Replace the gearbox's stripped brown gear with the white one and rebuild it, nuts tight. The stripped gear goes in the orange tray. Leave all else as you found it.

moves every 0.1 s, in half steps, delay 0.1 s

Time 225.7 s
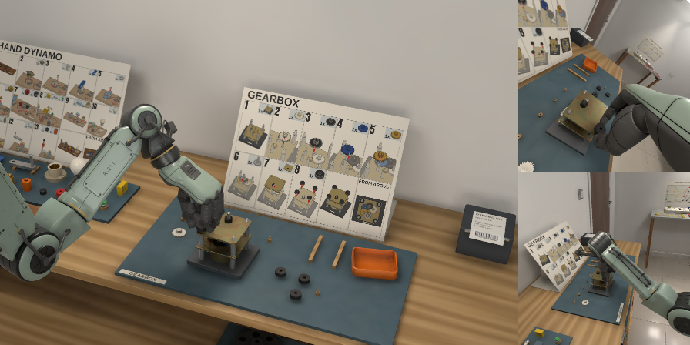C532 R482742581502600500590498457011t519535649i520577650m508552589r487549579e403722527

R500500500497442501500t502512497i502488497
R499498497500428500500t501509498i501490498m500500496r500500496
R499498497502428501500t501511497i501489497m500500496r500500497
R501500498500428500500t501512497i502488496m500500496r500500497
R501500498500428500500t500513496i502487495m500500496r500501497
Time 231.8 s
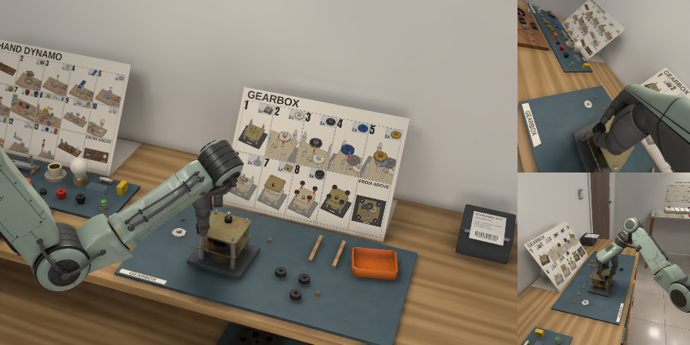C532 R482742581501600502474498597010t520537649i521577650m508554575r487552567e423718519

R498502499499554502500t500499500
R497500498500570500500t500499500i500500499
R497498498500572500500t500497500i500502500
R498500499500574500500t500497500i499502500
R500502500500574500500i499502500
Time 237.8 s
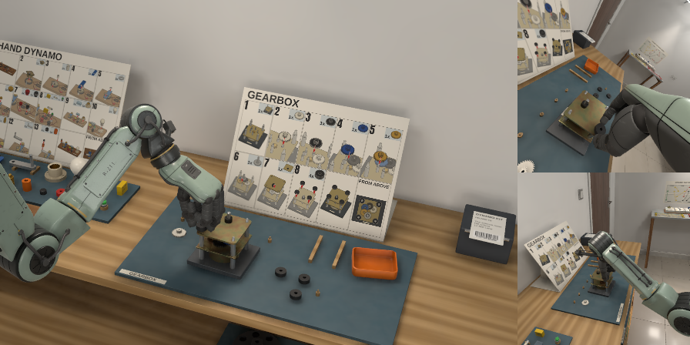C532 R482742581502600500590498457011t519534648i521577650m508552589r487548579e404721528

R499500497499434502500t501513497i502487496m500500496r500500496
R498500496500428500500t501513496i502486496
R499500497500426500500t499514496i502485496m500500496r500500496
R501500498500426500500m500500496r500500497
R501500498500428500500m500500496r500500497
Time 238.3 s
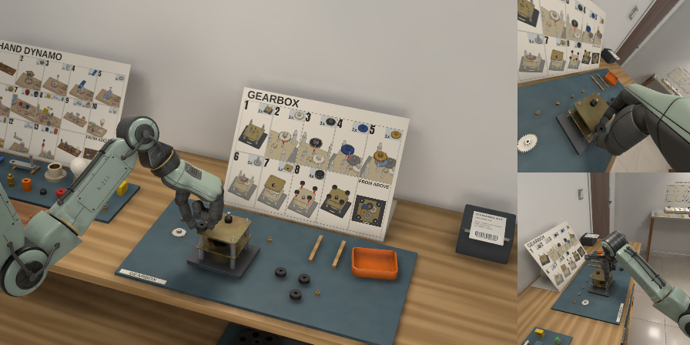C532 R482742581502600499600498508009t521536648i521576650m508553585r487549575e399724518

R499500497502430501500m500500496r500501497
R499500497502430501500
R499500497500430500500m500500496r500501497
R502500497499430502500
R502500497501428503500m500501497r500501497
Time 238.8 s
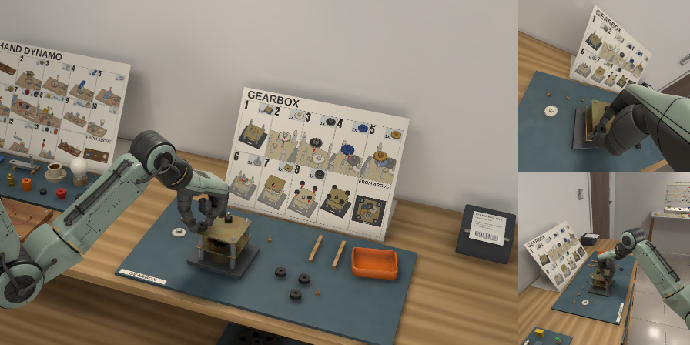C532 R482742581502600500573498568009t521536648i521576650m508553579r487550570e400725512

R502500497501426503500
R502500497501426503500
R502500497500426500500
R504500498500426500500
R504500498499426502500t499506498i501492498r500501500
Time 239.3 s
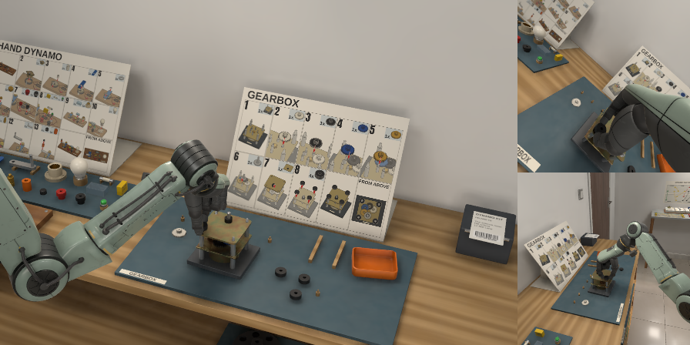C532 R482742581501600501513499599009t521537648i521576650m508554576r487551567e413722515

R504500498499426502500t499500500i500500501r500500501
R503500499501460503500t500499500i500501500r500499500
R501500498501520503500t500499500
R499500497500558500500t500499500i500500499
R497498498500570500500t500498500
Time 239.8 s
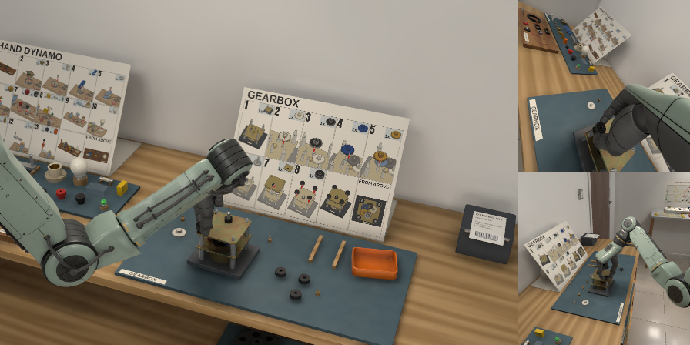C532 R483742581499600501476498597011t520536648i520579651m508554576r487550568e423718518

R496498500500572500500t500497500i500501499r500501500
R500500500501572498500t500498500
R500500500499572497500
R497500501498572499500i499501500m500500501r500500501
R497500501501572498500t500499500m500499506r500498506
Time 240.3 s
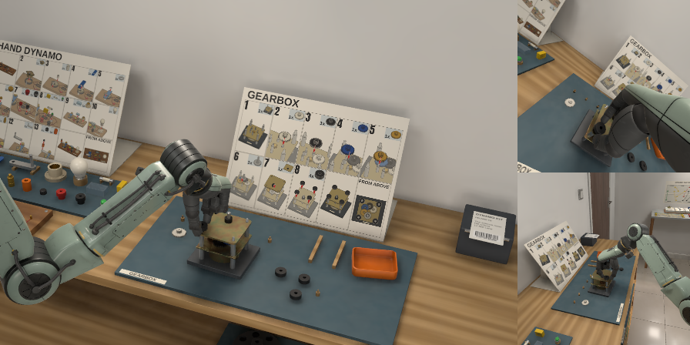C532 R482742581500600501544499590015t520533648i520580650m508554576r487551567e406724513

R499500502501570498500m500498509r500497508
R499500502498568499500m500499508r500498508
R499500502498568499500m500501505r500500506
R499500502498568499500m500501504
R499500502498570499500r500500502
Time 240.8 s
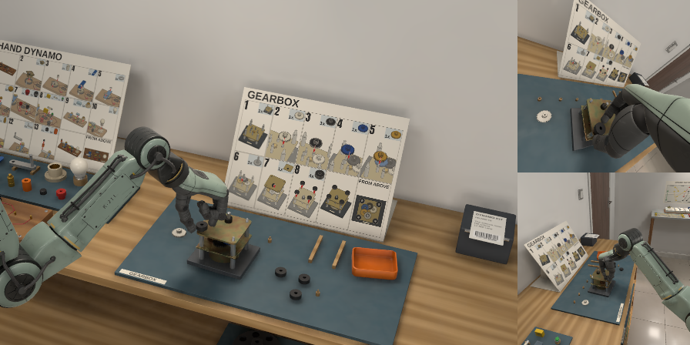C532 R482742581501600501591498542015t520532648i520581650m508552585r487548577e398725513

R499500502500572500500t499501500i500498500m500500503
R499500502500572500500t499503501i500496501r500500501
R501502503497572501500i500496500
R500502504497572501500t500504500i501495500
R498500503497548501500t501503499i501496499
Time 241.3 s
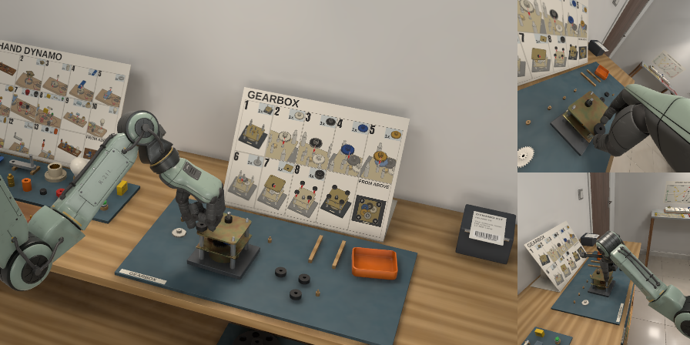C532 R482742581502600500597498475012t519534649i520578650m508553589r487548580e402723524

R499500502499492502500t501508498i501492498m500500497r500500497
R501500498499446502500t502512497i502487496m500499496r500500496
R500500496499428502500t501513496i502485495
R499500497500426500500t501515496i502486496m500500496r500500497
R498500499500428500500m500500496r500500497
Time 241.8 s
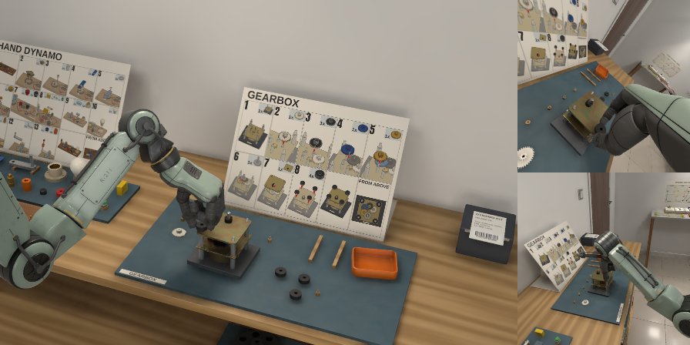C532 R482742581502600499599498488008t521536648i521575650m508552586r487548576e401723522

R499500497500428500500t499514496m500500496r500500497
R499500497502428501500i502485496m500500496r500500497
R499500497502430501500m500500496r500501497
R501500498502430501500
R501500498500430500500m500501497r500501497
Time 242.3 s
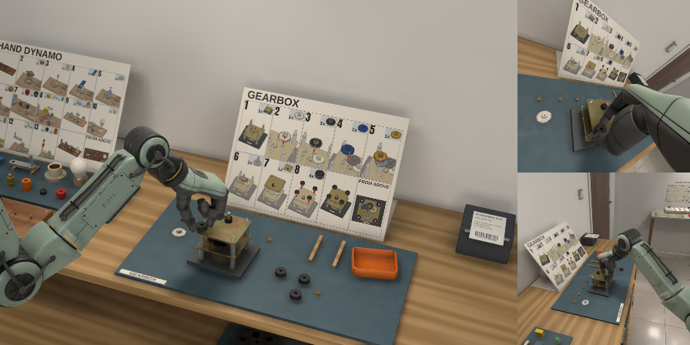C532 R482742581502600500585498553008t520537648i521576650m509552579r487549571e399725513

R502500497500428500500
R502500497501428503500
R501500498501426503500m500501499r500502499
R504498498499426502500
R504498498499428502500
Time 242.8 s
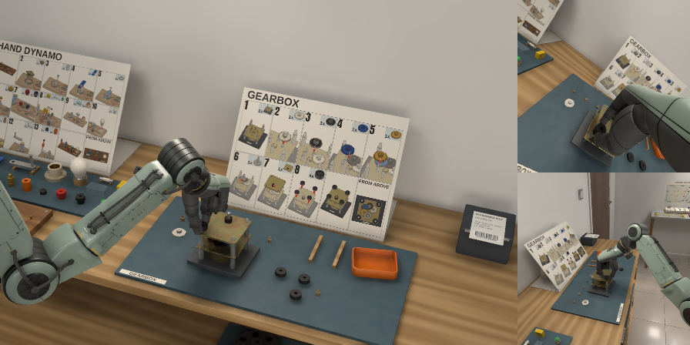C532 R482742581501600501532498595009t519537648i521576650m509554576r487550568e409723514

R501498498501428503500
R502496497501426503500
R504496498499432502500
R503494499499460502500
hold
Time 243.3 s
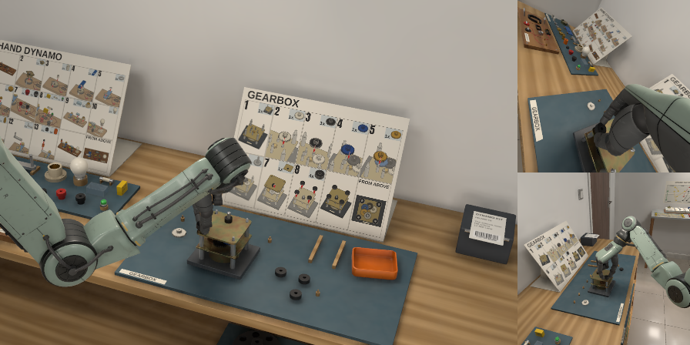C532 R482742581500600502465499594009t519537648i521576650m509554576r487552568e425716520

hold
R501496498
hold
Rt501512497i503484495
hold
